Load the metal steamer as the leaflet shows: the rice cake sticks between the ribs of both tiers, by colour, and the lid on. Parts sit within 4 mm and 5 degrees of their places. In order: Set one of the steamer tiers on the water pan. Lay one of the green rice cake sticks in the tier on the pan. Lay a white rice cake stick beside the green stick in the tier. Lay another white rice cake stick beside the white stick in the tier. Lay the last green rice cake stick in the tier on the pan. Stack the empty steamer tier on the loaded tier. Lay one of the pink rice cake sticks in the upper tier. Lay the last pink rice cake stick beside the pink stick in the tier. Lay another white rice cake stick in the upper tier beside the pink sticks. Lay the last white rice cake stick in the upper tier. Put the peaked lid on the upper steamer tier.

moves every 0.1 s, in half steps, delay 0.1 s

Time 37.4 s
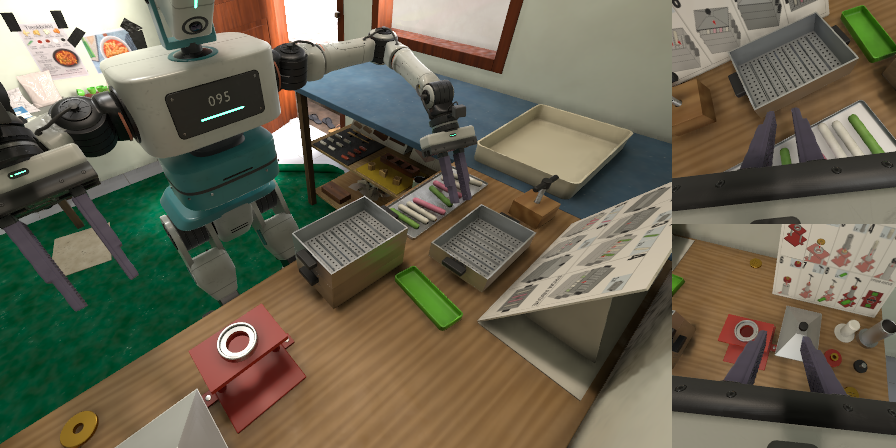C543 R426585312548574454430500428052e334581335 L575637413522577440406500466025e531574523

L502500500500500500500
hold
L500498498
hold
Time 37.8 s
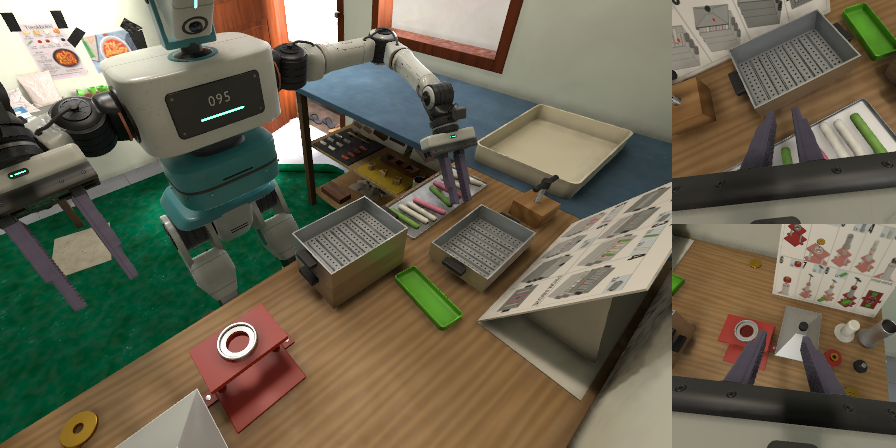C543 R426585312548574454430500428052e334581336 L575637413522577440406500466025e531574523

hold
B496500504
B485500515
B474499526
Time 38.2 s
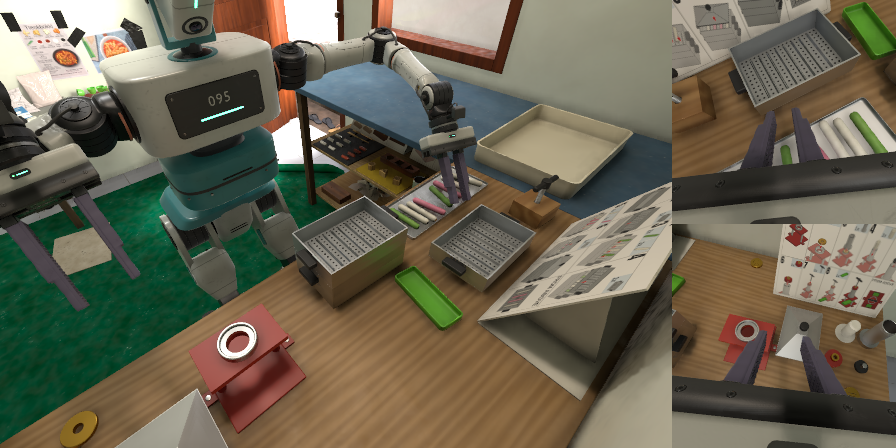C543 R427586313549575455432500427052e335581336 L574637418523577441407500464025e528574527

R499496504 L499498506 B473499527
B483500516
R501504496 L501502496
hold
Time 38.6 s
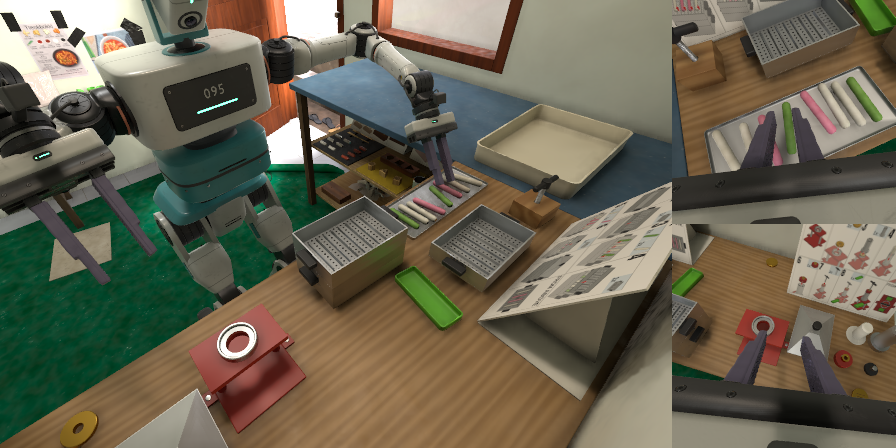C543 R429585321551574457436500423052e336581338 L570637433526577441409500459025e519574539

hold
hold
L500500500
R500500500
hold
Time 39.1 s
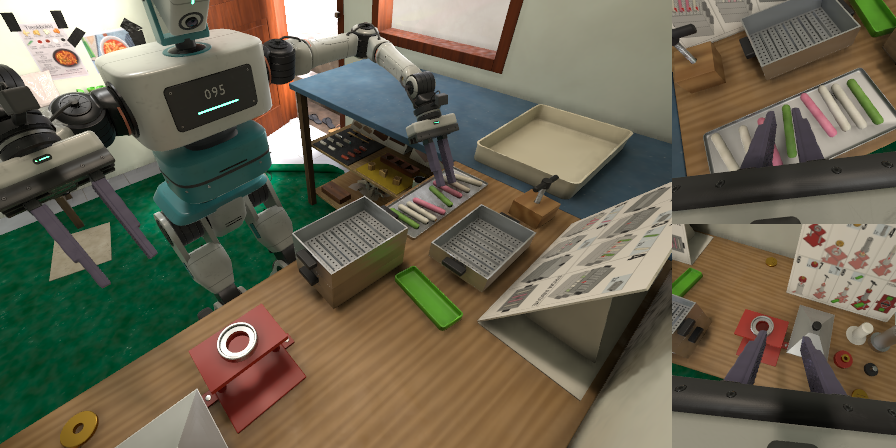C543 R429585320551574457436500423052e336581338 L570637432526577441409500459025e519574538

hold
L498516500
L496532501500498500500
L498538502
L498536502
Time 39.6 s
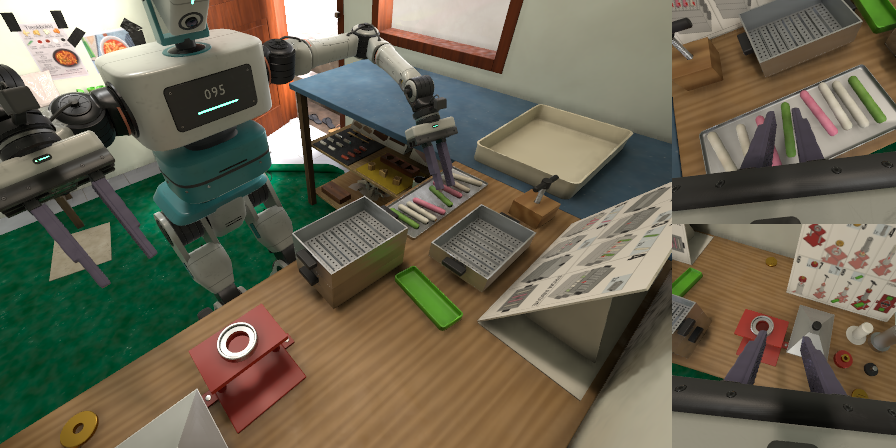C543 R429585320551574457436500423052e336581338 L570641432527577442409500459025e520575538

L500532500
L500526500
L500514500
hold
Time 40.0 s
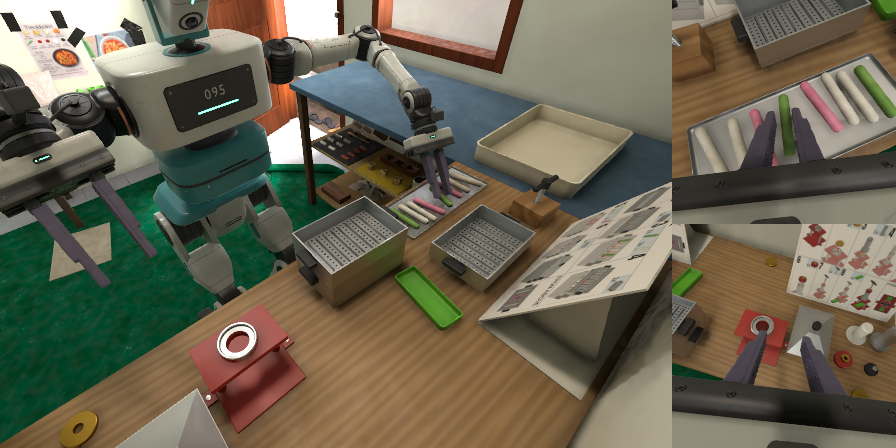C543 R429585320551574457436500423052e336581338 L570647432527577442409500459025e520576537

hold
L500500500500500500493
hold
hold
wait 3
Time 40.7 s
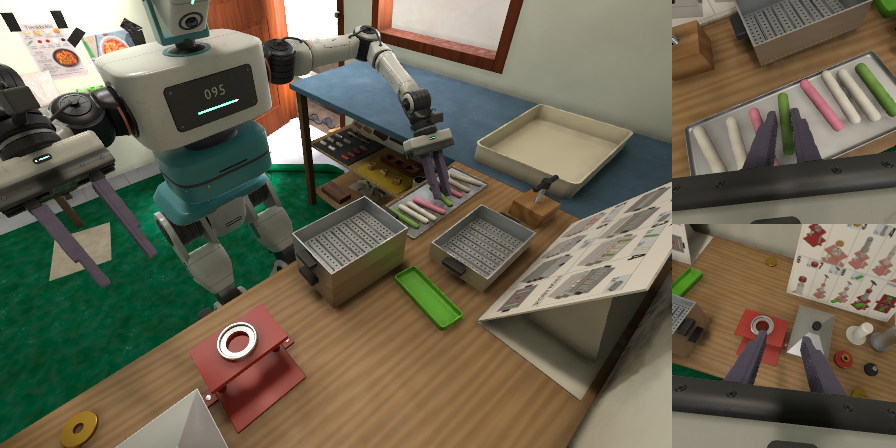C543 R429585320551574457436500423052e336581338 L570648432527577442409500459018e520576537

hold
hold
L500500500500500500497
L500500500500500500496
hold
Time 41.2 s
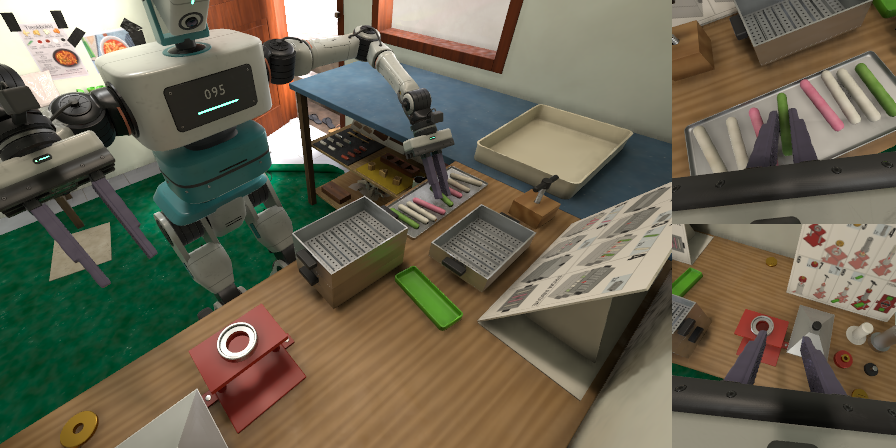C543 R429585320551574457436500423052e336581338 L570648432527577442409500459015e520576537

hold
L500478500
L495454497
L481438483500498500500
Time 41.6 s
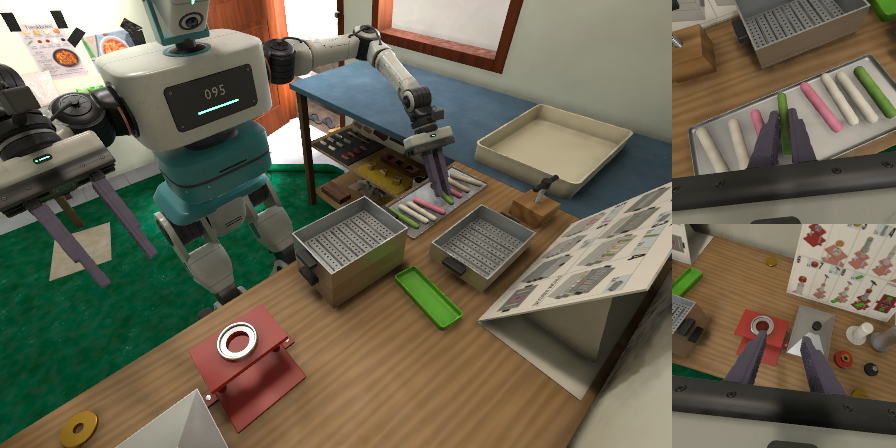C543 R429585320551574457436500423052e336581338 L569643432527577442409500459014e520575538

L463434466500496500500
L446440451500496500500
L436452441500494500500
L431458438500494500500
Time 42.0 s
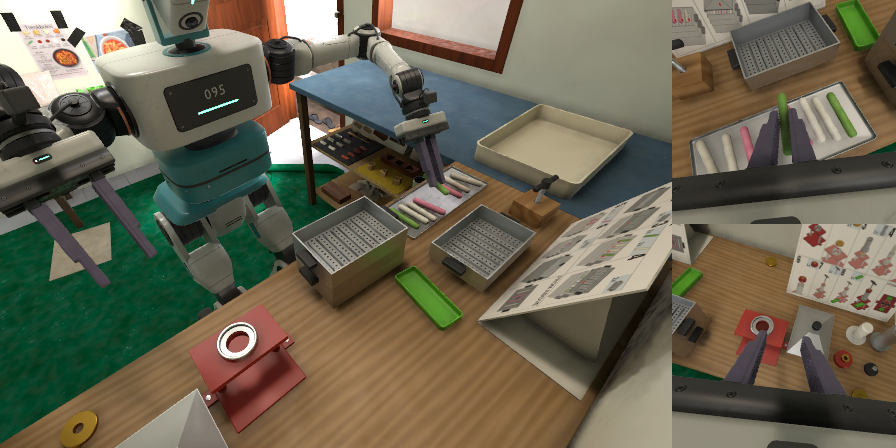C543 R429585320551574457436500423052e336581338 L558630422529577443411500455014e522575534

L431458438500496500500
L431458438500496500500e535496440
L431458438500494502500
L431458438500494502500
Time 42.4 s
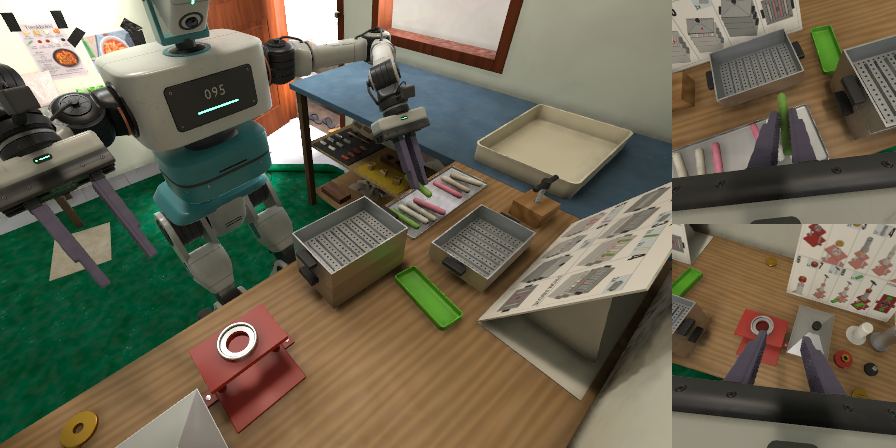C543 R429585320551574457436500423052e336581338 L543620409531577444413500452014e530575521

L429462438498496500500
L429470436498496500500
L426478435500494500500
L426488433500494500500e513488386
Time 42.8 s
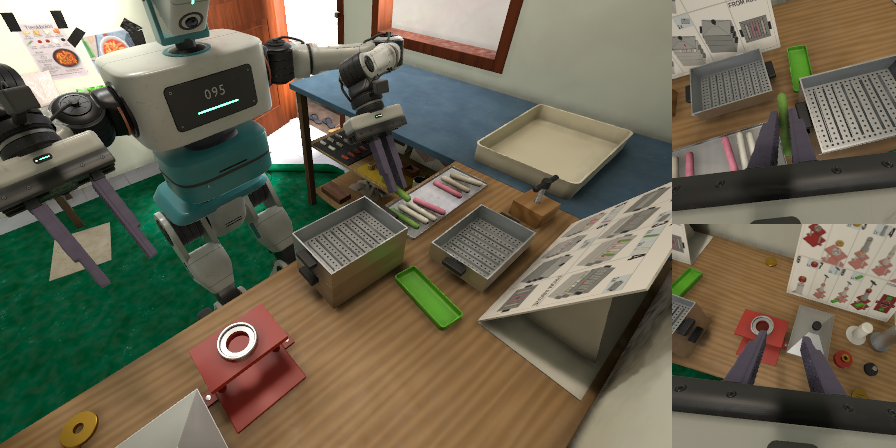C543 R429585320551574457436500424052e336581338 L527613395534577445415500448014e535574499

L424496433500494500500e502484382
L424500435500494500500
L424500433500494500500
L424500433500494500500
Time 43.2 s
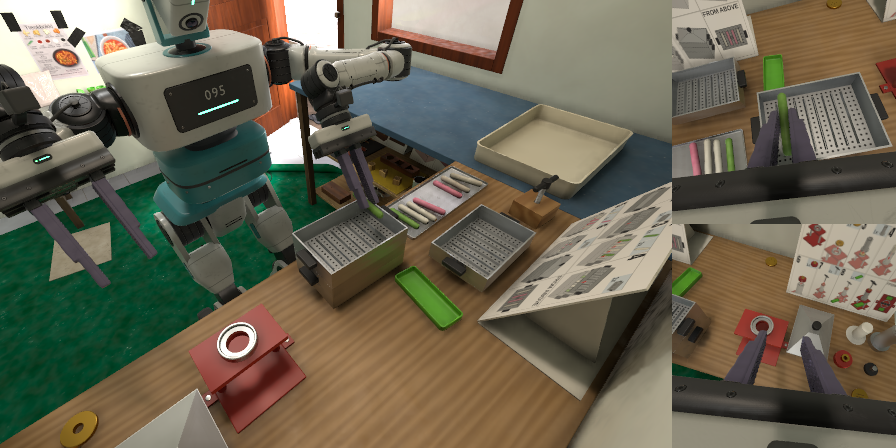C543 R429585320551574457436500424052e336581338 L510613380536577447417500444014e534571472

L426502435500496500500
L429508438498496500500
L436514445498496500500
L461526467
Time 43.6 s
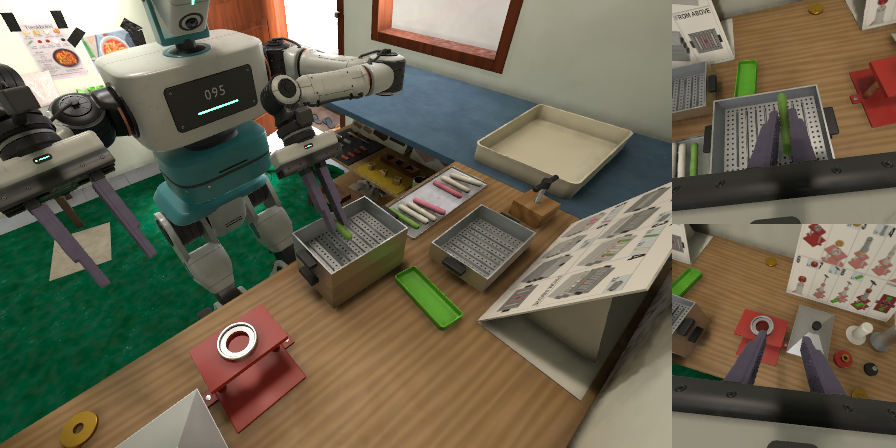C543 R429585320551574457436500424052e336581338 L494615366538577449420500440014e525571450

L486532489
L500522498e500506500
hold
L500500500500500500500
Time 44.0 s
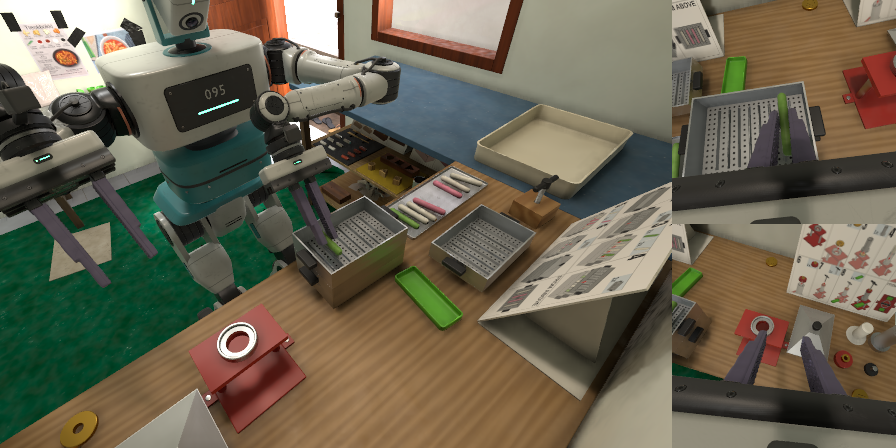C543 R429585320551574457436500423052e336581338 L492619365538577448420500440014e524573448

hold
L500502500
L500514500
L500528500
L500532500
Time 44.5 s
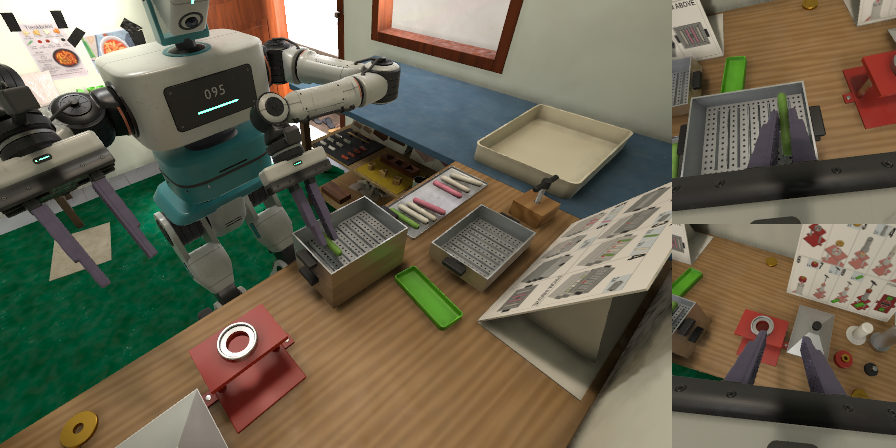C543 R429585320551574457436500423052e336581338 L492621365538577449420500440014e523575448

L500532500
L500528500
L500522500500500500510
L500512500
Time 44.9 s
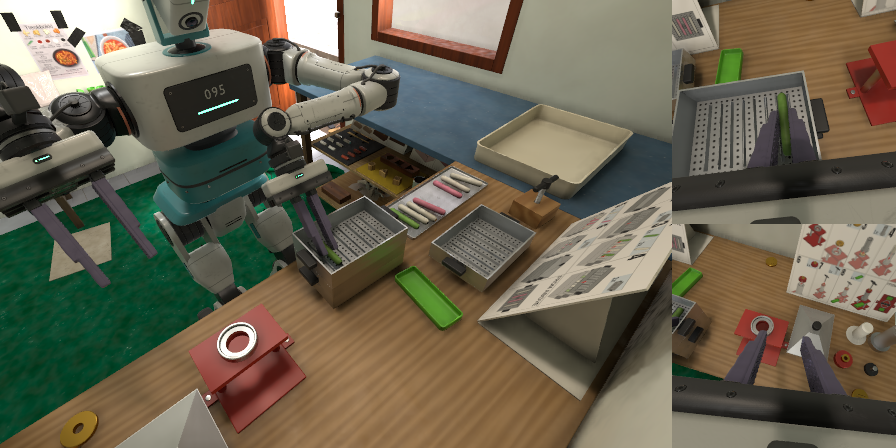C543 R429585320551574457436500423052e336581338 L492628365538577449420500440014e523578448

hold
hold
L500500500
hold
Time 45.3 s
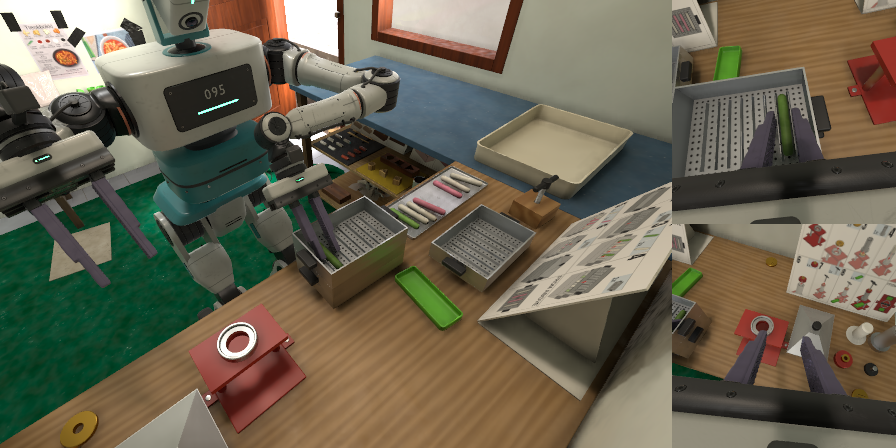C543 R429585320551574457436500423052e336581338 L492629365538577449420500440024e523578448

hold
L500476500
L500450500
L503428504
L510416508
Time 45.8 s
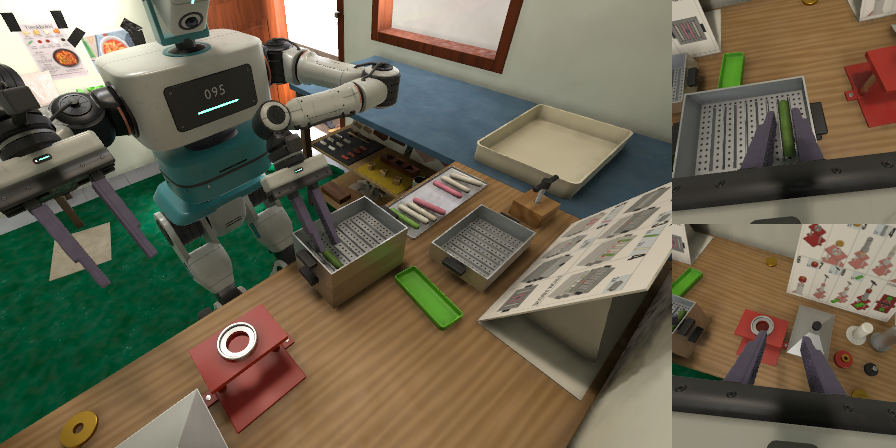C543 R429585320551574457436500423052e336581338 L493619365538577448420500440024e524573448

L534434530500498500500
L559464552
L573486563e539492588
L576496567
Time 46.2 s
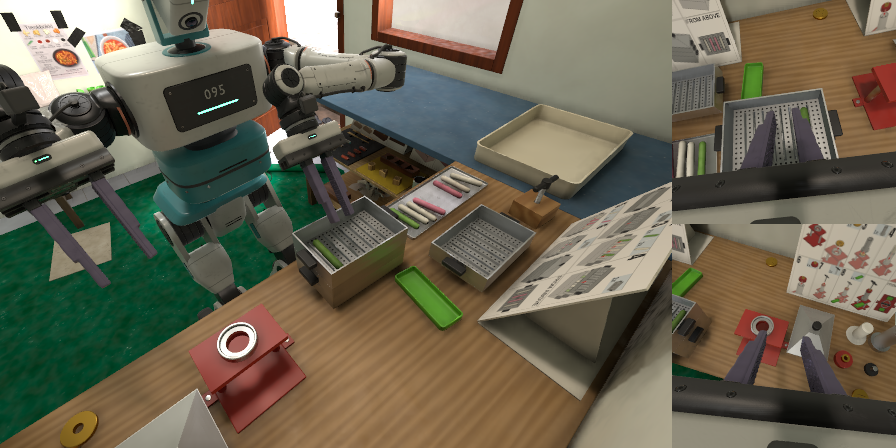C543 R429585320551574457436500423052e336581338 L504609375539576449420500440024e530569462

L576500569500498500500
L576502569
L578502568
L578502568502498500500
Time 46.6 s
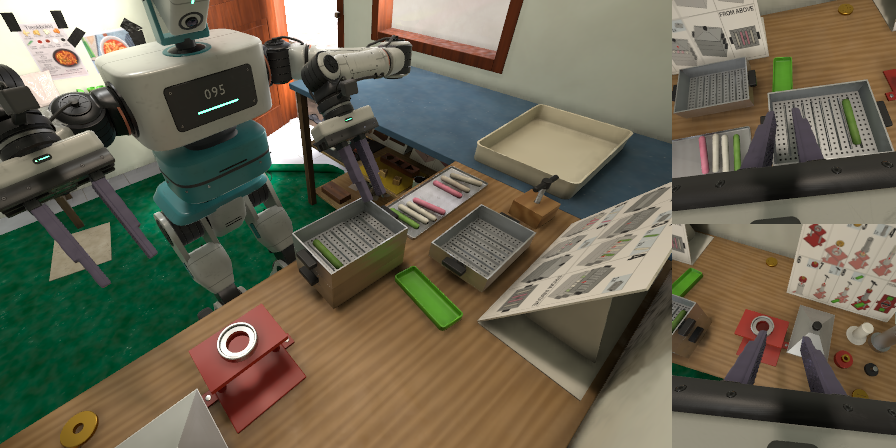C543 R429585320551574457436501423052e336581338 L521609390539576448421499439024e536571486

L576508569
L576516569500498500500e486508609
L574524567e479506604
L574530565500498500500e473508595
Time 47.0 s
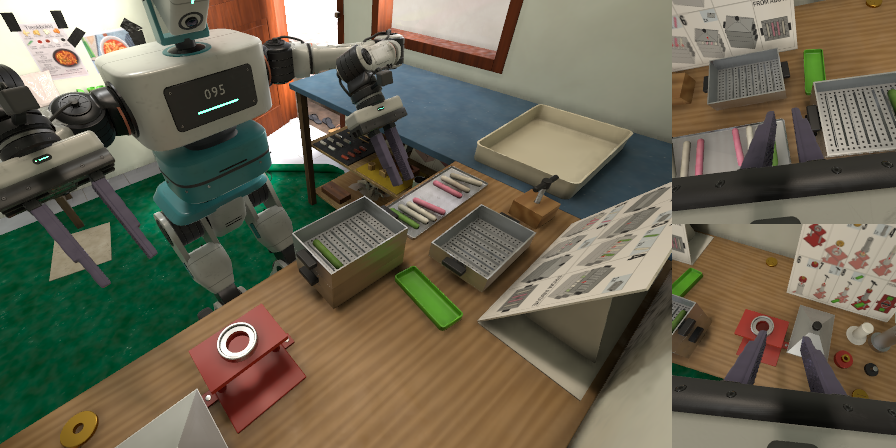C543 R429585320551574457436500423052e336581338 L538613405539576449421500438024e533573510

L574532565e468506588
L574532565
L574532565
L574532567500498500500
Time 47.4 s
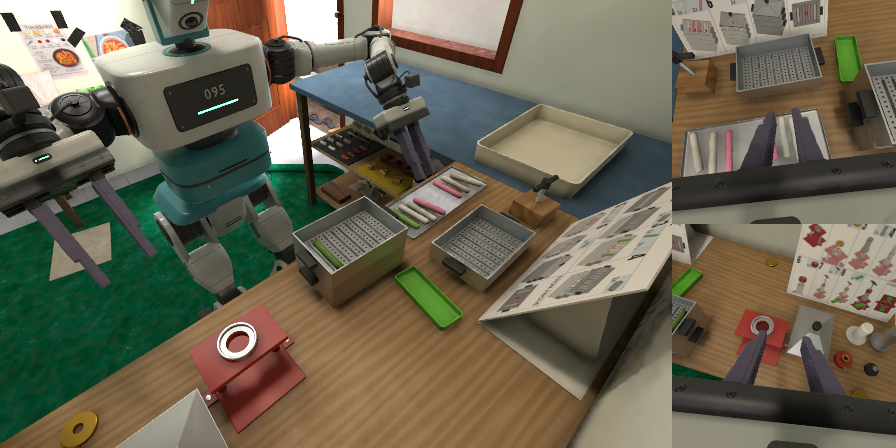C543 R429585320551574457436500423052e336581338 L555620419540577449422499438024e526574529

L574532567
L572532566500498498500
L572532566
L572532566500498500500
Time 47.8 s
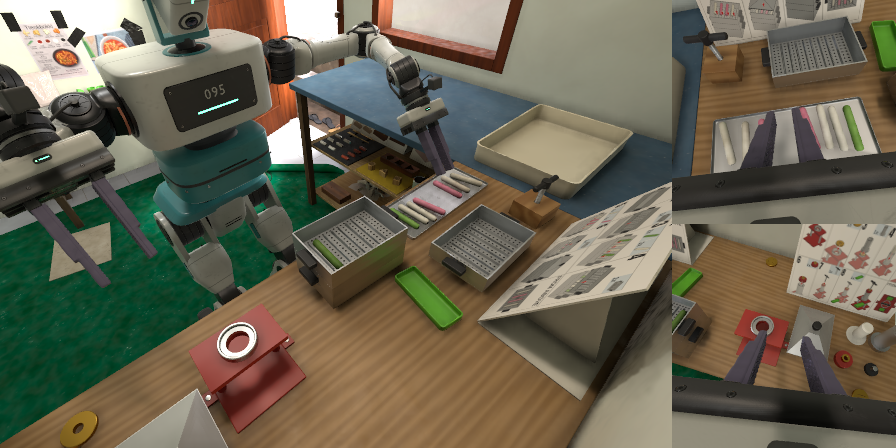C543 R429585320551574457436500423052e336581338 L571627434541576449422500437024e519574539

L569534562
L561536553
L539536533
L515534515502498500500
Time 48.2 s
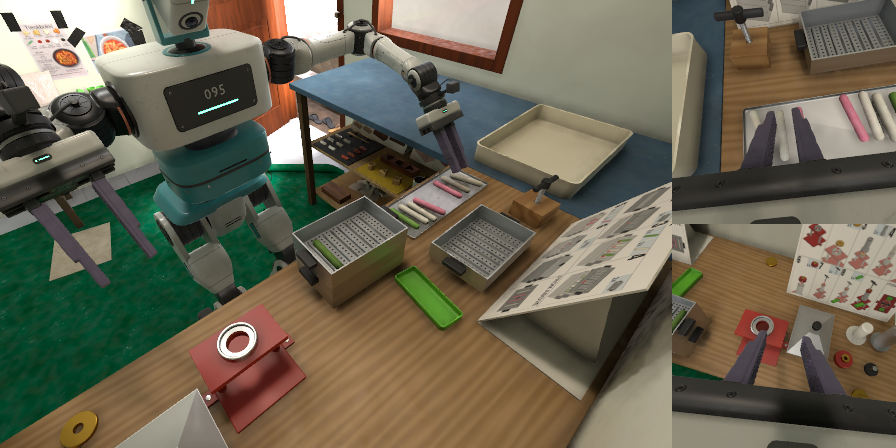C543 R429585320551574457436500423052e336581338 L584635445541576449423499437024e516573542

L503522504
hold
hold
hold
L498514502
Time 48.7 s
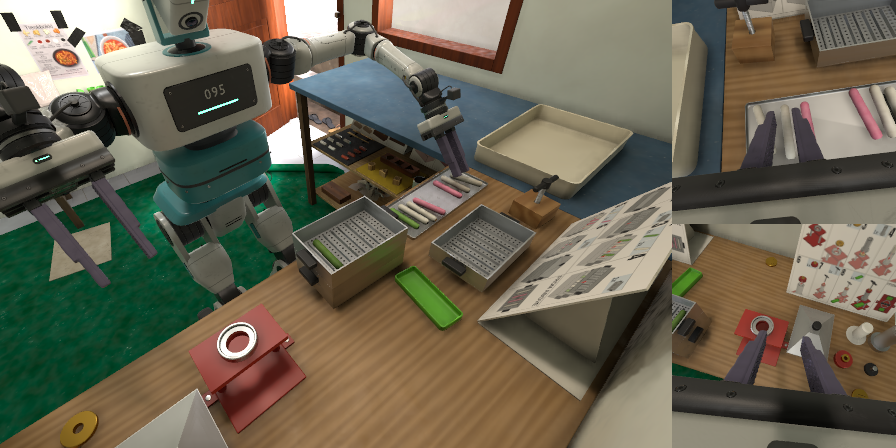C543 R429585320551574457436500423052e336581338 L584638446541577450423500436024e516573542

L496528503500498498500
L496534503
L498532500500498500500
L500528500
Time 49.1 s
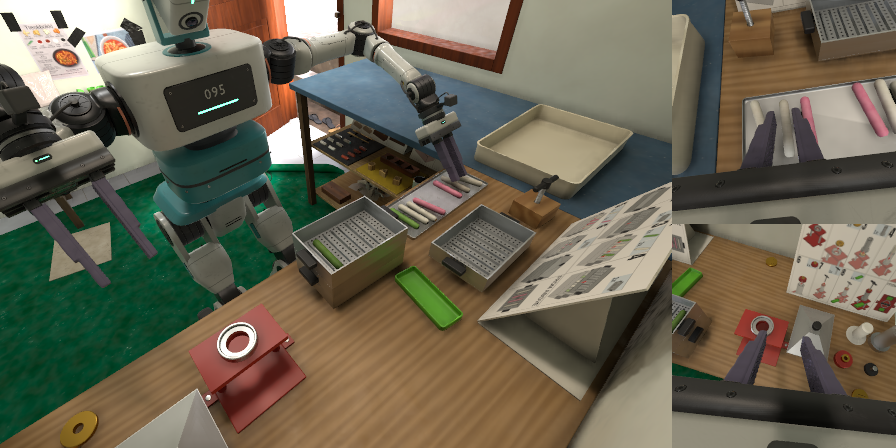C543 R429585320551574457436500423052e336581338 L583643446542576451424500435024e517574541

L500524500
hold
L500504500
hold
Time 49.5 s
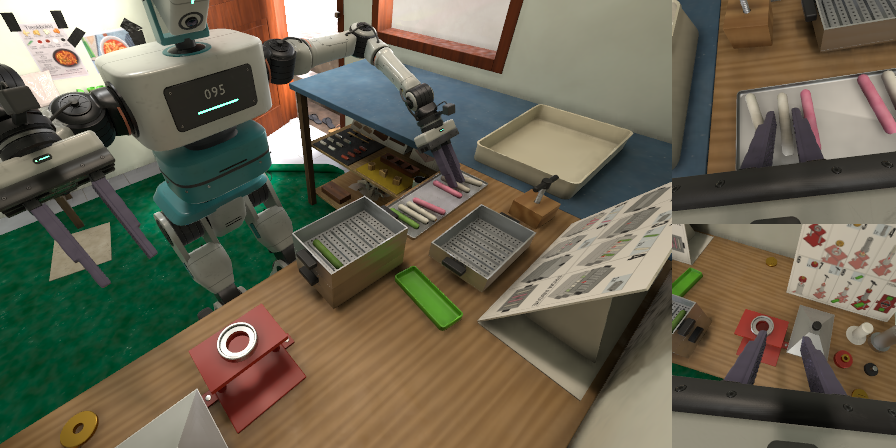C543 R429585320551574457436500423052e336581338 L584648446542576451424500435024e517574541

L500500500500500500493
hold
hold
hold
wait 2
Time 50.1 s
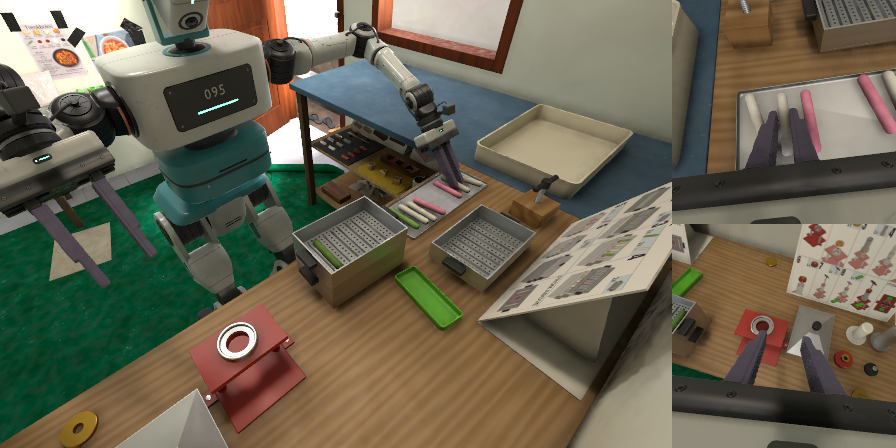C543 R429585320551574457436500423052e336581338 L584648446542576451424500435017e517574541

hold
hold
L500500500500500500497
hold
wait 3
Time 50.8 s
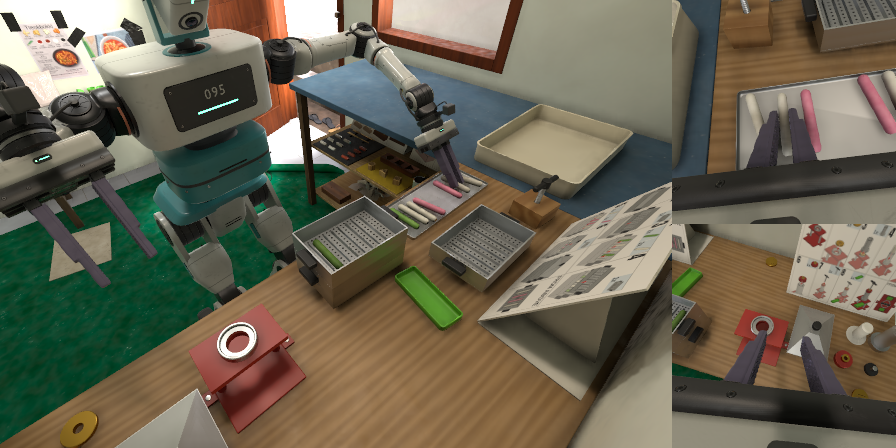C543 R429585320551574457436500423052e336581338 L584648446542576451424500435015e517574541

hold
hold
L500476500
L495450495
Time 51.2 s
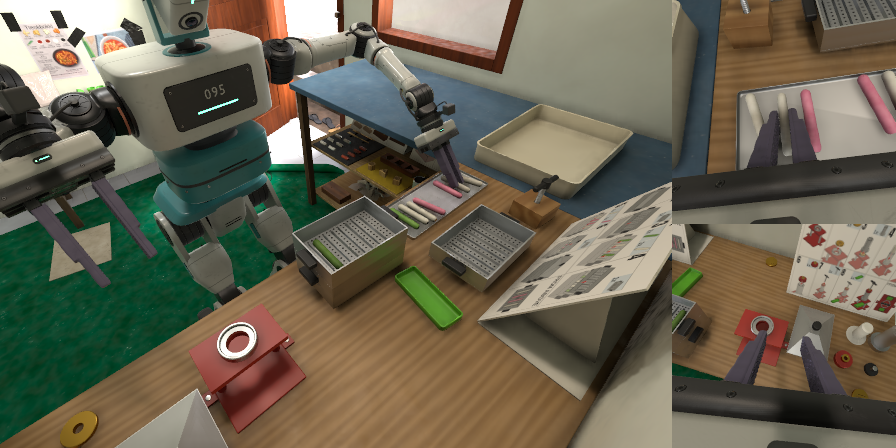C543 R429585320551574457436500423052e336581338 L584646446542576451424500435015e517574541

L475438478
L453438458500502500500
L438448443
L430460434
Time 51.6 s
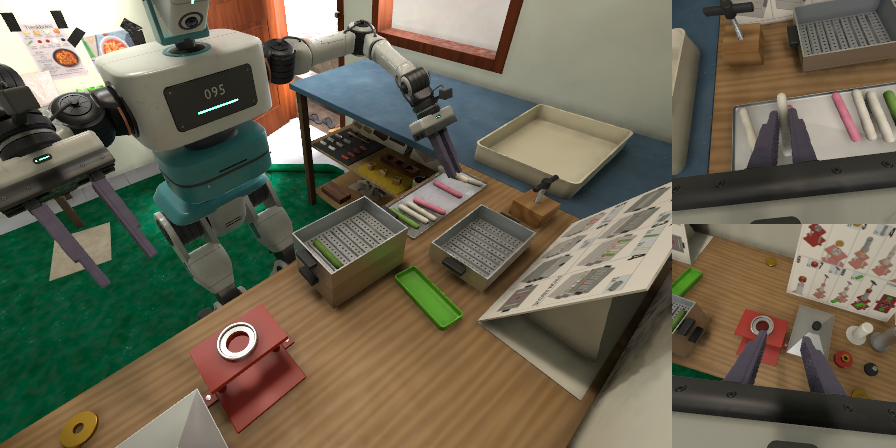C543 R429585320551574457436500423052e336581338 L574633438542576451424500436015e517574540

L426466431500502500500
L426466431
Re500498500 L426466431e535502448
L425466429500502502500e539498439
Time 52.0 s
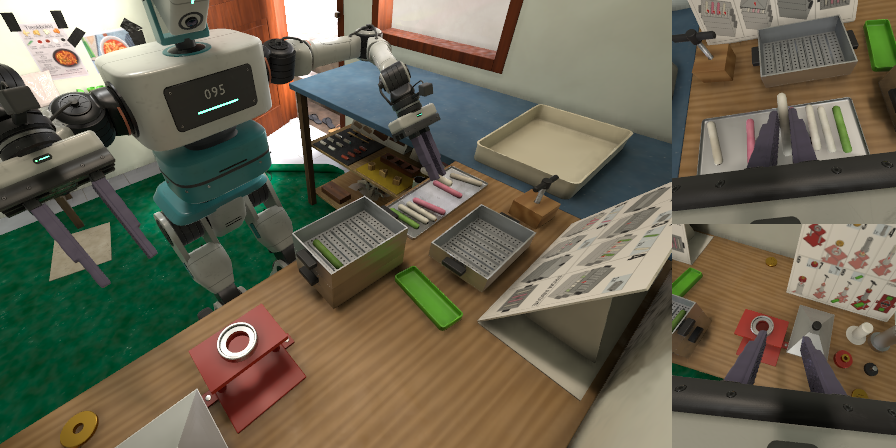C543 R429585320551574457436500423052e336581338 L558625423542576450423501436015e524575531

L425466429e540498431
L424468431500504500500
L426466431
L426468431
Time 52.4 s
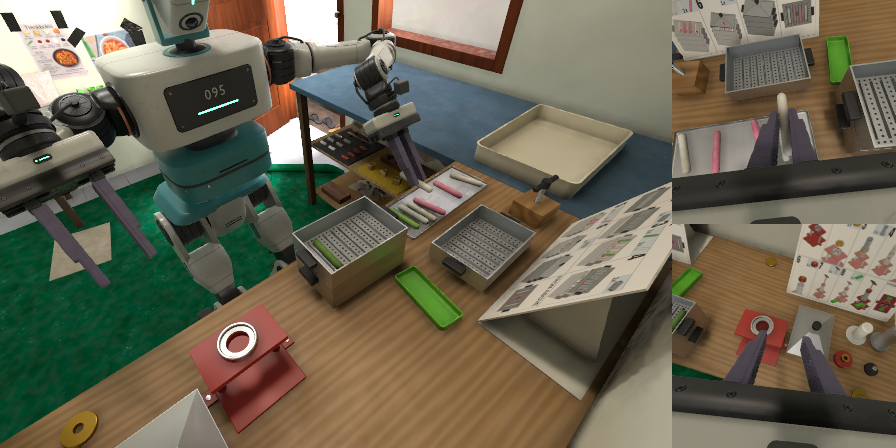C543 R429585320551574457436500423052e336581338 L541617407541576450422501438015e532575514

L423474429498502502500
L423480427
L423490427500502500500e508490384
L421496428e498488384
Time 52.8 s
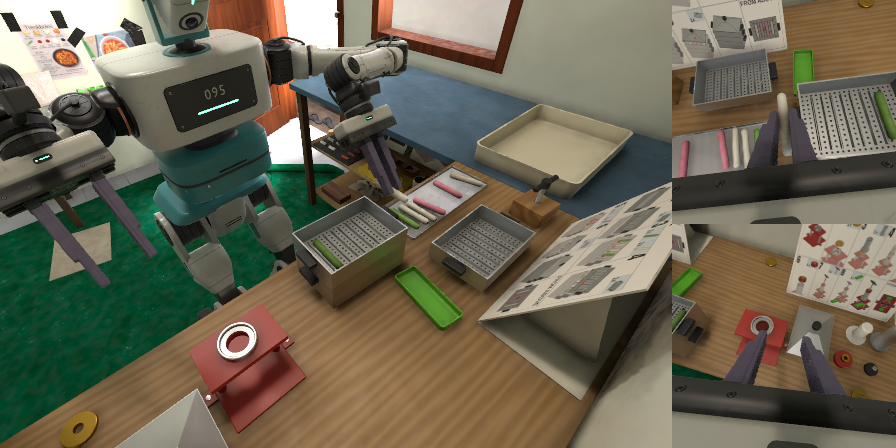C543 R429585320551574457436500423052e336581338 L524613392540576449421500438015e536573489

L419500428500502500500e488490386
L421502428500504500500
L426506431
L433512440
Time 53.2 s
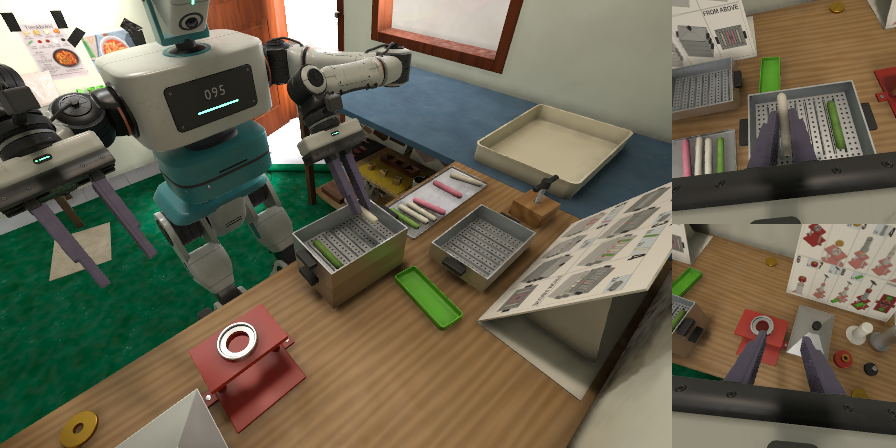C543 R429585320551574457436500424052e336581338 L506613376539576449420500440015e531572464

L458526461498502500500
L483534485
L498522498
hold
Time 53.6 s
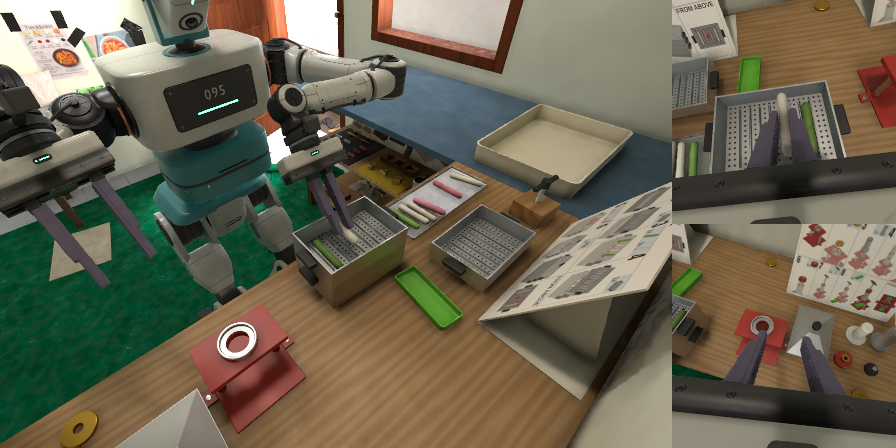C543 R429585320551574457436500423052e336581338 L500619371539576448420500440015e528575457

L500500500
hold
L502504500
L502516500
L500528502
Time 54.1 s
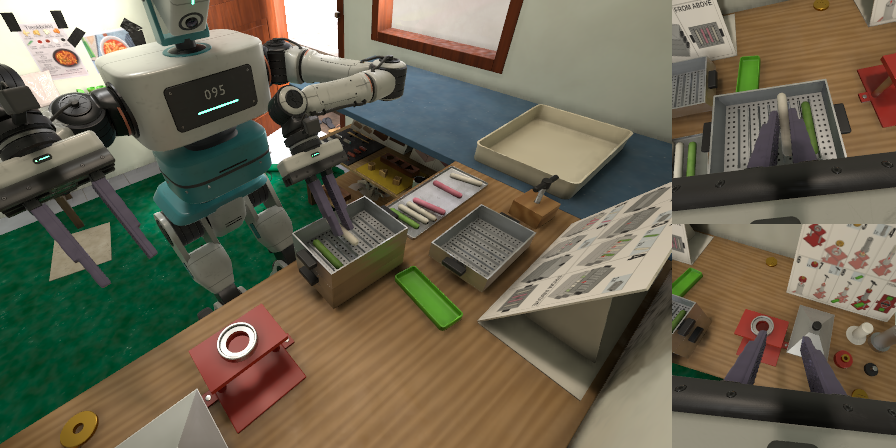C543 R429585320551574457436500423052e336581338 L501620370539576448420500440015e529576458

L500532502
L500532500
L500528498
L500524500502498500510
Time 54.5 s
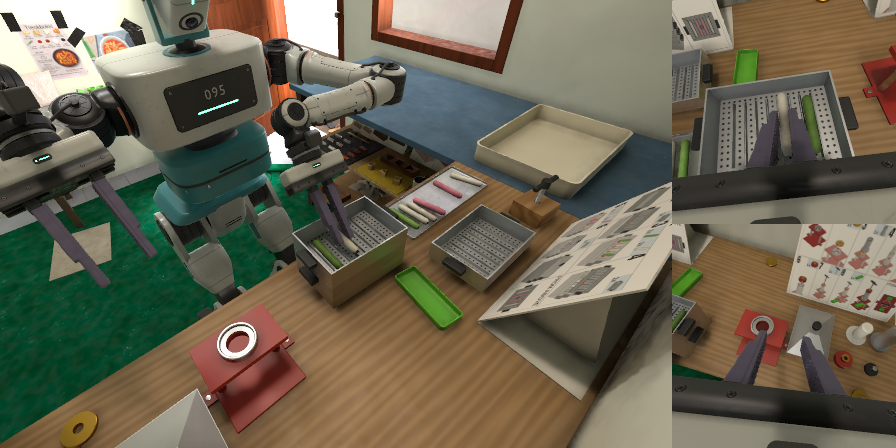C543 R429585320551574457436500423052e336581338 L501627371539576448420500440015e529580458

L500514500
L500504500500500500500
hold
hold
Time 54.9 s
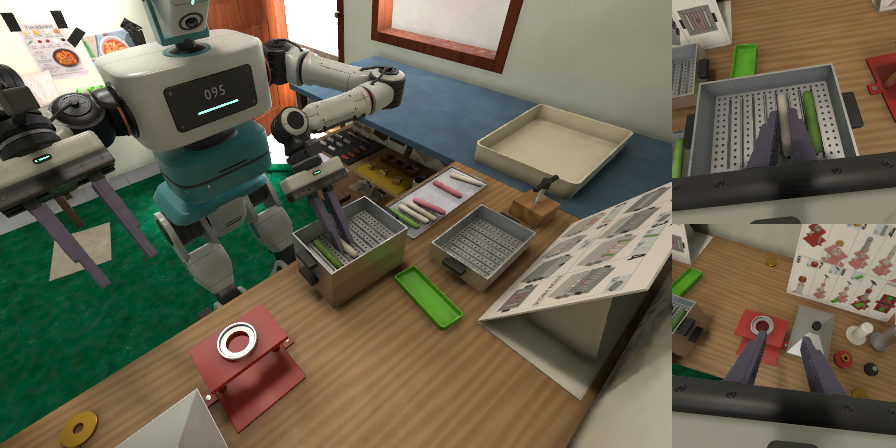C543 R429585320551574457436500423052e336581338 L501629371539576448420500440025e528581458

hold
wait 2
L500476500
L500450500e502468498
L500426502e502454498
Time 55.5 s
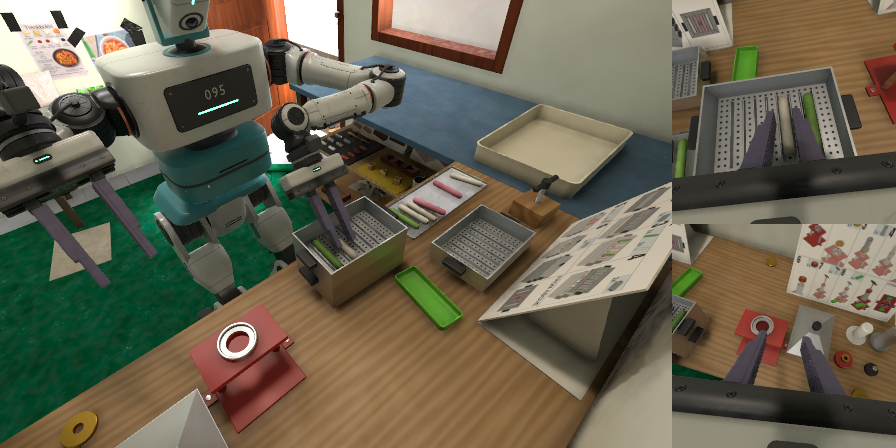C543 R429585320551574457436500423052e336581338 L501624371539576448420500440025e528577457

L510416508e503454507
L534436530500496500500e515470536
L558462550500494500500e525486565
L573484563500492500500e529496588
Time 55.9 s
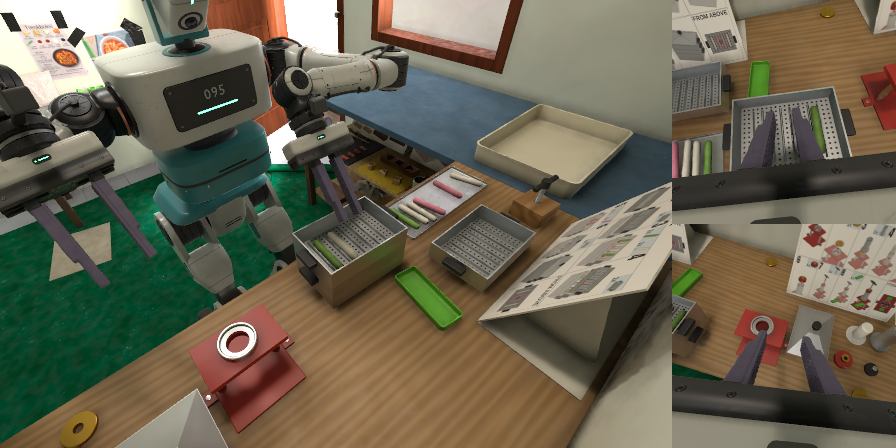C543 R429585320551574457436500423052e336581338 L508610377540576449422500438025e532571465

L576494567500492500500
L578500566500492500500
L578502568500492500500
L578508568500492500500
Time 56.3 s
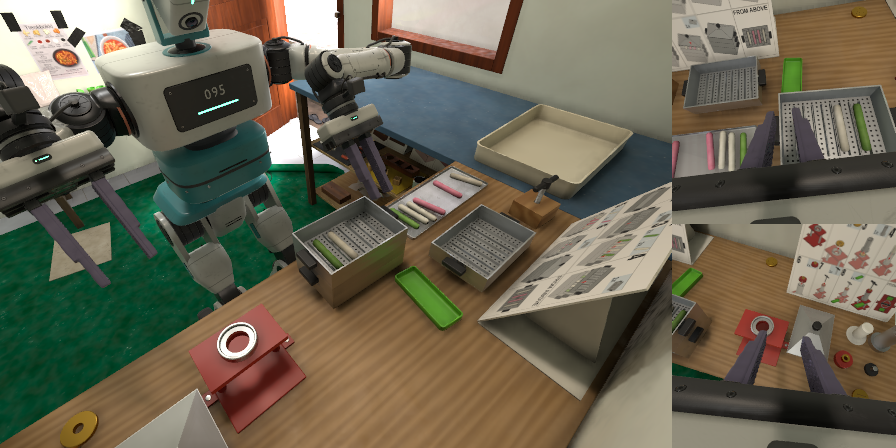C543 R429585320551574457436500423052e336581338 L525609392543576451425499434025e536572487

L576514569502492500500
L576520567502492498500
L576524565500494498500e483502593
L576526565500494500500
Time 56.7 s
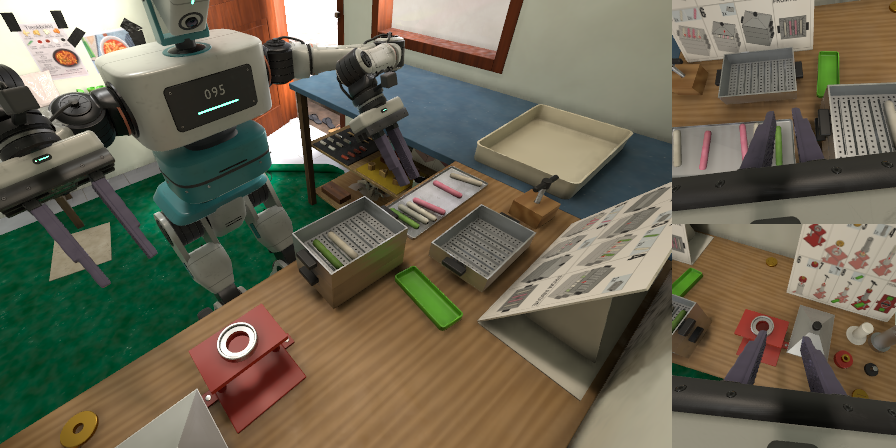C543 R429585320551574457436500423052e336581338 L542613407546576454429500430025e534574509

L576528567500492500500
L576528567500492500500
L576528565500492500500
L574528565500492500500
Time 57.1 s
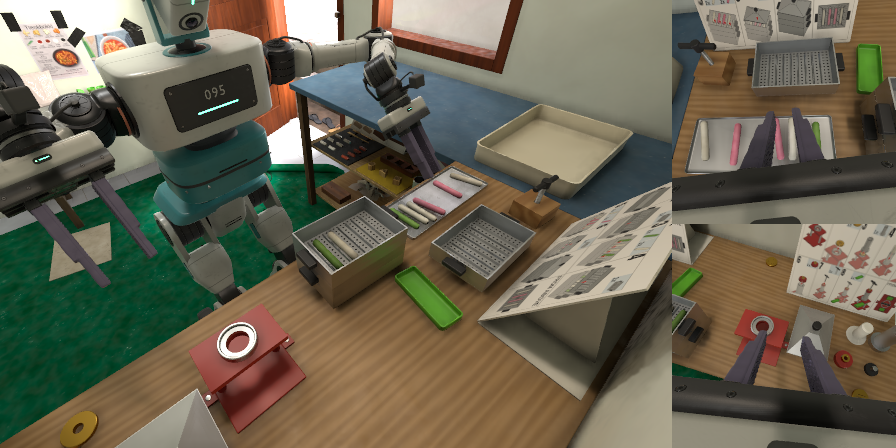C543 R429585320551574457436500423052e336581338 L559620421548576456433500426025e527575526

L574528565500492500500
L576528567500492500500
L576528567500492498500
L574528565500492498500
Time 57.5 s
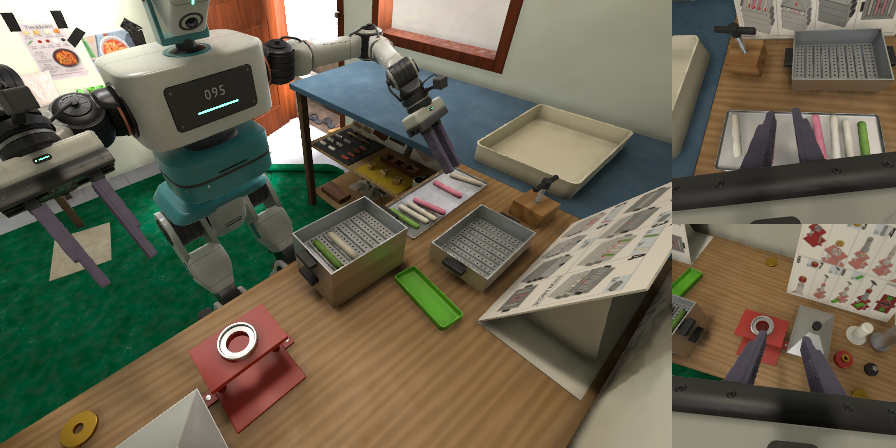C543 R429585320551574457436500423052e336581338 L576626436551576459438500422025e521575536

L572528566500492500500
L569530562500494500500
L562532555500494500500
L539536533
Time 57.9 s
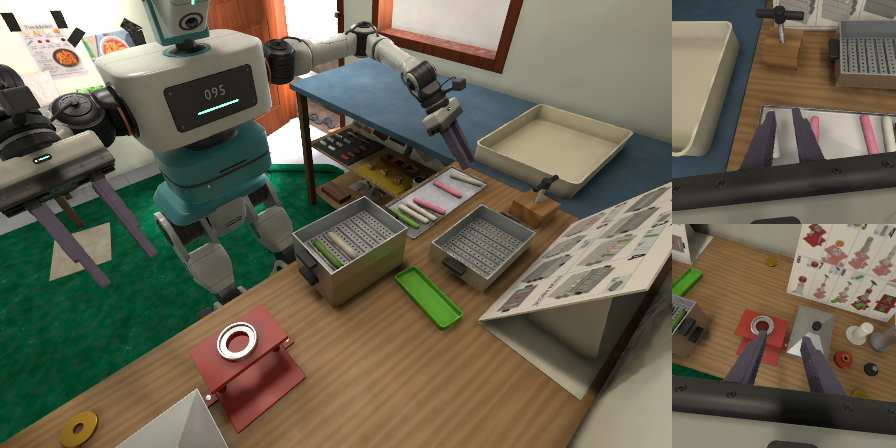C543 R429585320551574457436500423052e336581338 L591633449553576461441499419025e518574540

L515534513
L505520503
hold
hold
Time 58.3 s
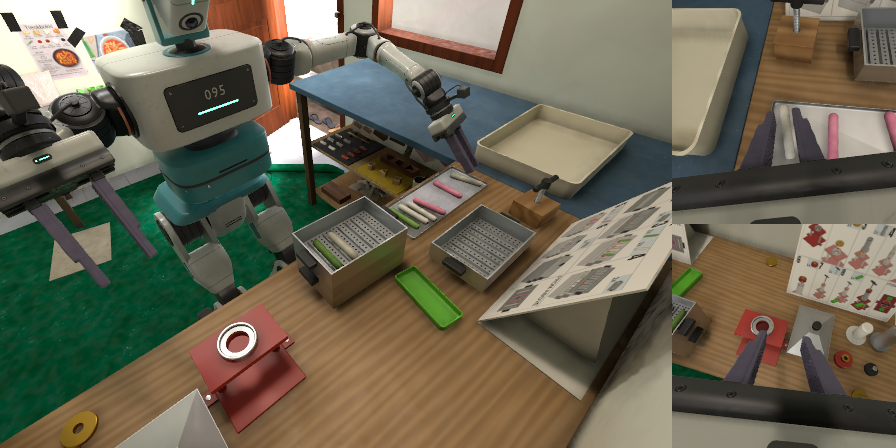C543 R429585320551574457436500423052e336581338 L594638451553576462442500419025e518574540

hold
hold
hold
L500498498
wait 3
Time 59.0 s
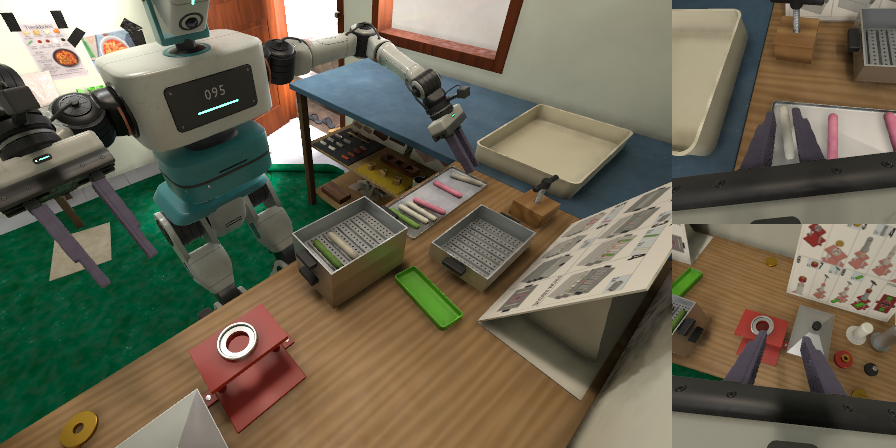C543 R429585320551574457436500423052e336581338 L593637451553576462442500419025e518574540

L498516500
L496530503
L496536503
L498532500
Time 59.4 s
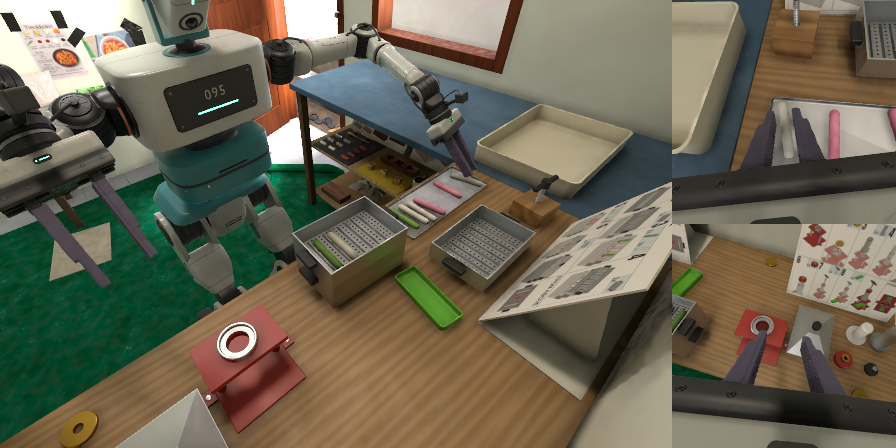C543 R429585320551574457436500423052e336581338 L593643451553576462442500419025e518575539

L500528500
L500524500
L500514500
L500504500
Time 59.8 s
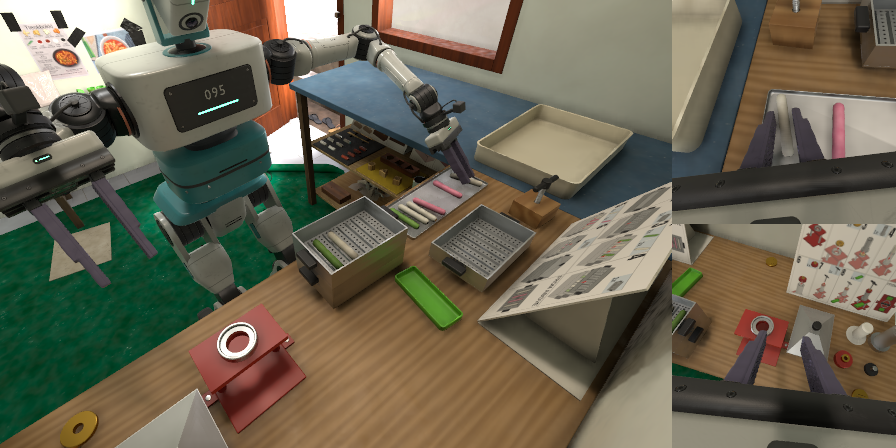C543 R429585320551574457436500423052e336581338 L593648451553576462442500419025e519576538

hold
L500500500500500500493
hold
hold
hold
